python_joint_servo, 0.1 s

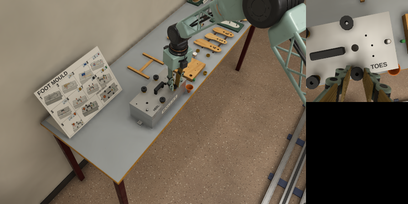R joints 18 53 84 0 42 1, 883 -279 152, 0 0 -100, -33 -94 0, 30. Torso joints 204. Base. Camera 428 548 1187, 36 -50 -79, -81 -59 1
arm.servo_j([0.317, 0.925, 1.474, 0.003, 0.742, 0.020])
arm.gripper.move(0.030)
torso.move(0.204)
base.move(0.000, 0.000, 0.000)

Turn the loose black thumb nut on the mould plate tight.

arm.servo_j([0.317, 0.925, 1.474, 0.002, 0.741, 0.391])
arm.gripper.move(0.020)
